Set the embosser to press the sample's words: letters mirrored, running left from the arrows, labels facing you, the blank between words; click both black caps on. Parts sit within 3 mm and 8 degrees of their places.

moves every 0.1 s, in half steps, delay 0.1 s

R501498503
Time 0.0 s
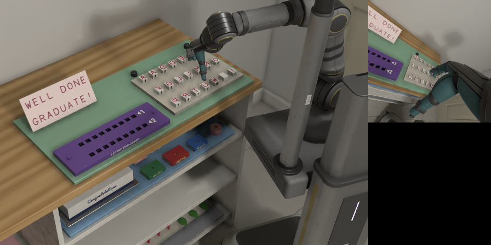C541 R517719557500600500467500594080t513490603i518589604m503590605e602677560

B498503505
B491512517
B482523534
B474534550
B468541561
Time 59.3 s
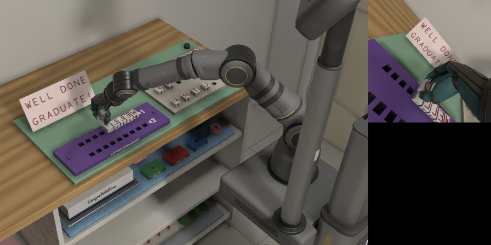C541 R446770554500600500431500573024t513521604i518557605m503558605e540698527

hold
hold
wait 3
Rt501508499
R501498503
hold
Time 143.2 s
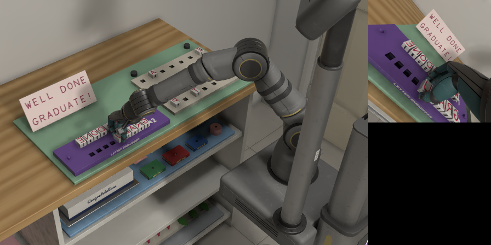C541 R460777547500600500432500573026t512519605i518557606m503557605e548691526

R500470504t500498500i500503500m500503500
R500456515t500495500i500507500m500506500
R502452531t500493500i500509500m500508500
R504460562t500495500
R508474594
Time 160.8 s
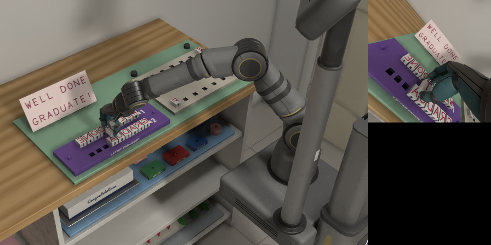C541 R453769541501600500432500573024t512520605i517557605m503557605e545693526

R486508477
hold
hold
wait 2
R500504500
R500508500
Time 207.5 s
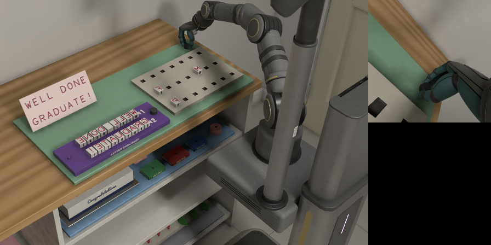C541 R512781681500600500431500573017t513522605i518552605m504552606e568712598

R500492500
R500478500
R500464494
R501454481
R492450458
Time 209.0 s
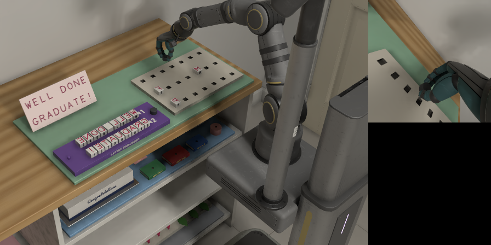C541 R490769637500600500427500568017t513522605i517552605m504552606e561687572

R430498376
R430500376498494499500
R430500376497494501500
R430498376497494501500
R430498376500494500500
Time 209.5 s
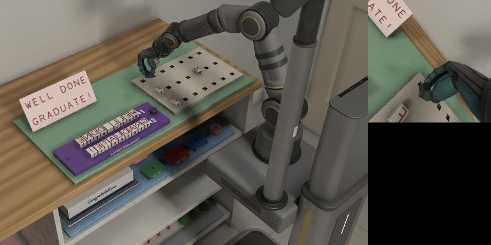C541 R475769612500600500424500565017t513522605i517552605m504552606e555684560

R430498378500494500500
R430500378500494500500
R430500378500494500500
R430500376500492500500e469510465
R430498376
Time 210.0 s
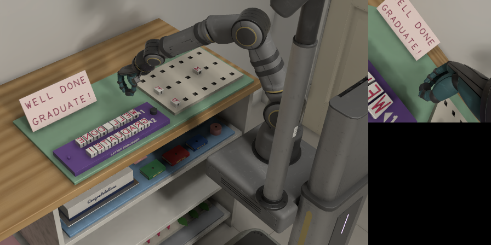C541 R461769587500600500421500562017t513522605i517552605m504552606e548685551

R430500376500494500500
R430500376499494502500
R430500378499494502500
R430498378499494502500
R430498378500494500500
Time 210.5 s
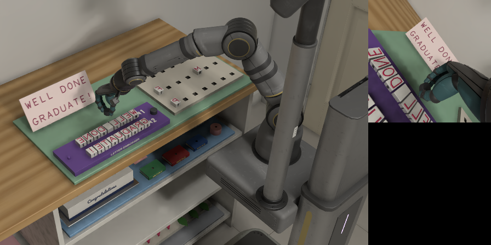C541 R446769562500600500419500558017t513522605i517552605m504552606e540689544

R430498376500494500500
R430500376500492500500
R431504378
R433510379499494502500
R441514393499494502500
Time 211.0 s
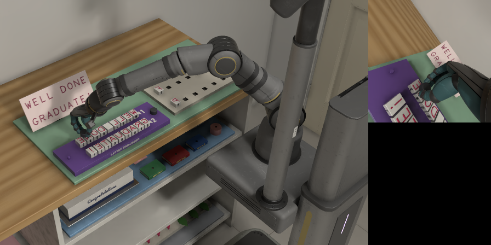C541 R432769537501600500416500555017t513522605i517552605m504552606e529699536

R453516415
R469512444
hold
R494502489
hold
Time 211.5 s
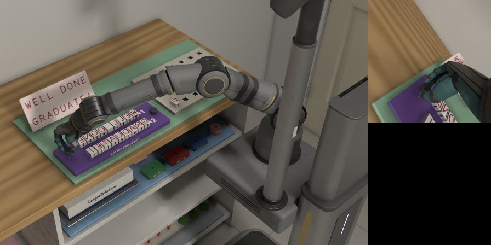C541 R425772525500600500415500553017t513522605i517552605m504552606e524708530

hold
Rt500508498i500496499
hold
hold
hold
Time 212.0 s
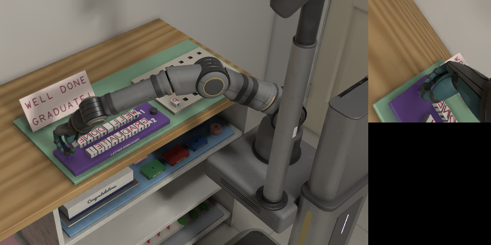C541 R425772525500600500415500553017t513522605i518552605m504552606e524708530

R503498503
hold
hold
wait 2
R501502503
R502506501
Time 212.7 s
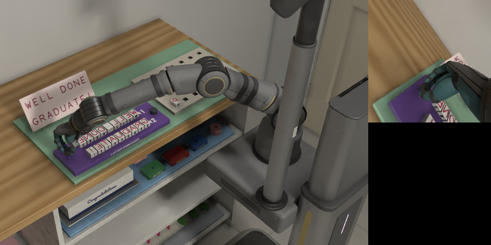C541 R425772525500600500415500553017t513522605i518552605m504552606e524708531

R502510501
R502512501
R504514502
R502514501
R502514501
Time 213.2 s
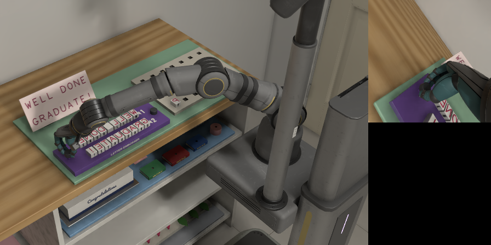C541 R425774525500600500415500553017t513522605i518552605m504552606e524708530

R501514503
R501512503
R501508503
hold
hold
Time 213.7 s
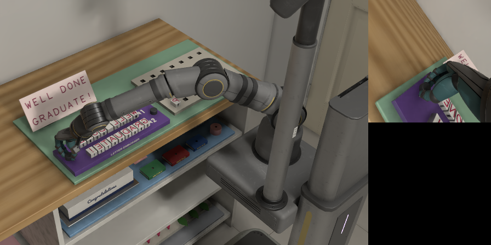C541 R425777525500600500415500553018t513522605i518553606m504552606e523709530

R501500503t500507498
Rt500503500i500498500m500499500
R501498503t500499500i500501500m500501500
R501496503t500499500
R501488503t500498500i500502500m500502500
R501478503t500498500i500503500m500503500
R501476503t500496500i500505500m500505500
R500480504t500497500i500505500m500505500
R500488504t500499500m500504500
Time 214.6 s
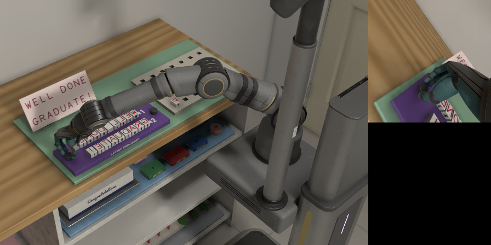C541 R425774525500600500415500553026t513518605i518557606m504557606e524708530

Rt500501500
hold
hold
Rt499504500i500496500m500496500
Rt499506500i500494500m500494500
Ri500494500
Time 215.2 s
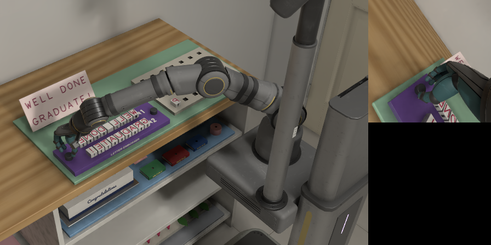C541 R425773525500600500415500553025t513520605i518558606m504558606e524708531

Rt500505500i500494500m500494500
Rt500505500i500494500m500494500
Rt500505500i500494500m500494500
Rt500505500i500493500m500494500
Rt500505500i500493500m500494500
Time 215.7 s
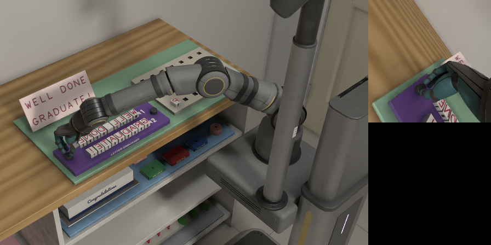C541 R425773525500600500415500553009t513527605i518549606m504549606e524708531

Rt500505499i500493499m500494499
Rt500505500m500495499
Rt500505500
R502502501t500504500
R502506501t500503499i499498500m500499500
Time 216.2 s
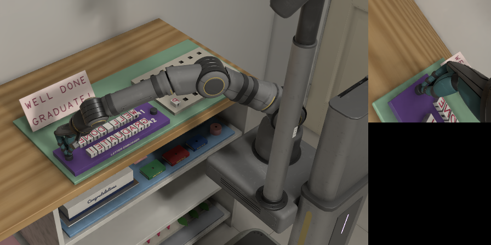C541 R425773525500600500415500553000t513533605i518542605m504542605e524708530

R502512501t501507497i499495498m500498499
R502516501t501504498i499496498
R501522503t501508498i499495498m500498499
R501526503m500498499
R501526503t502508498
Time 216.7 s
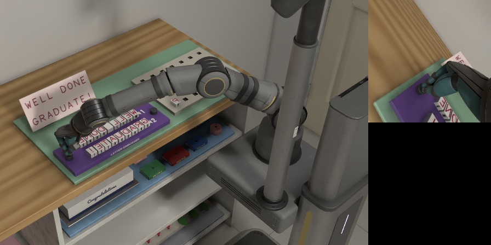C541 R425774525499600500415499553000t512534604i517540605m503541605e524708530

R500526504t502507498
Rt502506498i500497499m500499500
hold
hold
R500510504t502503499i500499500m500502500
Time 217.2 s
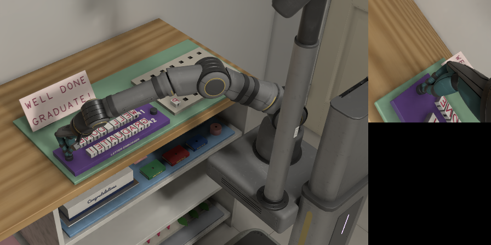C541 R425774525499600500415499553000t511535604i517541605m503541605e524708530

R500496504t501491501i501512502m500509501
R498482504501500498500t501476501i501523502m500525502
R503464503t501474501i500529500m500528502
R523444507t501476499i500526498m500520499
R545428512t500488499i499514498m500512498
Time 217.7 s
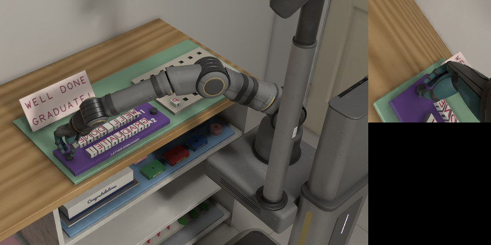C541 R425771525500600500415500553036t513515606i518563607m503564607e525706531

R561420515i500505499
R567418515
R569418516
R569418516
R569418516
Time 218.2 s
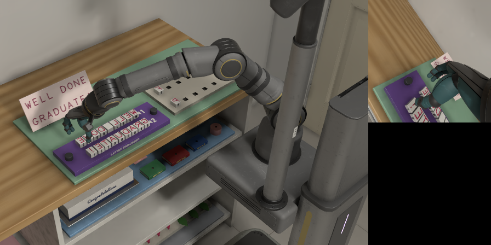C541 R437755528500600500415500553053t512506605i518572605m503572605e538691533

R566424514
R547444511
hold
hold
R503498503
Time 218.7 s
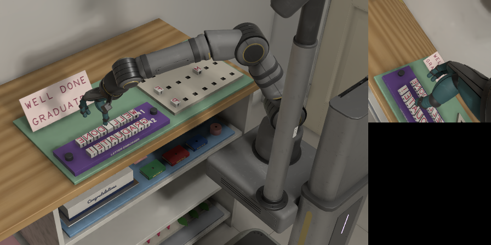C541 R447744529500600500415500553053t512506605i518572605m503572605e547685535

hold
hold
hold
R501498503
hold
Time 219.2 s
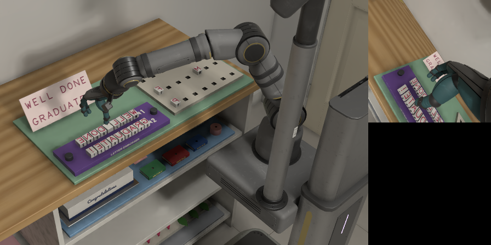C541 R447744529500600500415500553053t512506605i518572605m503572605e547685535

hold
hold
hold
hold
hold
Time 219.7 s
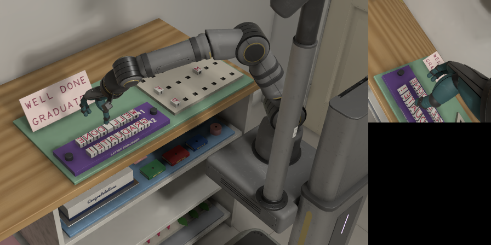C541 R447743529500600500415500553053t512506605i518572605m503572605e547685535

done
